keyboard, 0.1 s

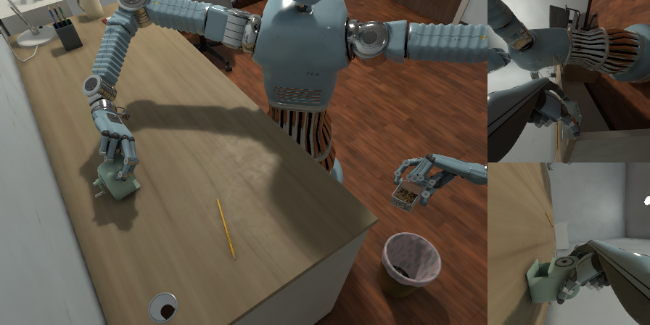R -375 658 541, -35 65 -68, 75 -24 -62, 63, tips 15 44 129, 25 123 129, 6 124 128, -10 64 57, -22 62 51. L 382 721 489, -56 73 -40, 61 4 -79, 31, tips 16 -52 129, 16 -129 128, 7 -70 67, -9 -64 58, -22 -63 51. Camera 1487, -5 77 64, 100 6 0

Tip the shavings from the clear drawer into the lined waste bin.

R> x15 L> d17 f16 w1 e1 l3 x15
